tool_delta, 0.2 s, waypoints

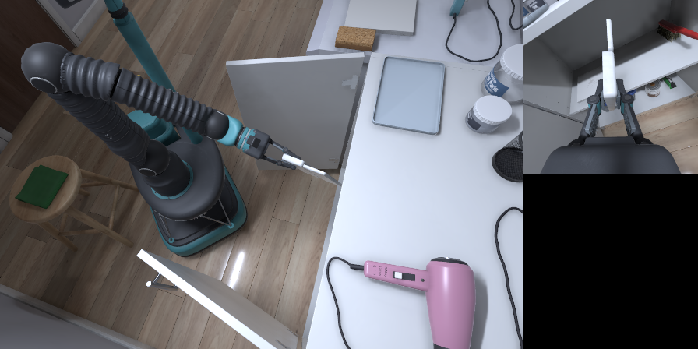R -5 740 382, 87 33 -37, -47 34 -82, 14. Camera 1442, -11 90 42, 99 12 0

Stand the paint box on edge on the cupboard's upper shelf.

R477504527500490485486
